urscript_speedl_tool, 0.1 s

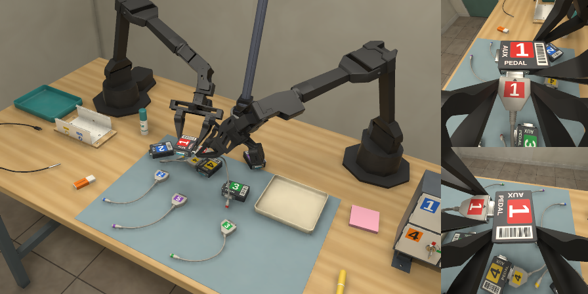R -59 683 877, -19 72 -67, -97 -3 24, 49. L -21 676 826, -67 73 12, 30 11 95, 39. Camera 828, 3 62 78, 100 -4 0

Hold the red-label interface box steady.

speedl(in_tool([0.000, 0.000, 0.000, 0.02, -0.01, 0.12]), a=5) # right
rq_move(104) # right
speedl(in_tool([0.005, 0.000, 0.001, 0.02, 0.01, -0.16]), a=5) # left
rq_move(143) # left
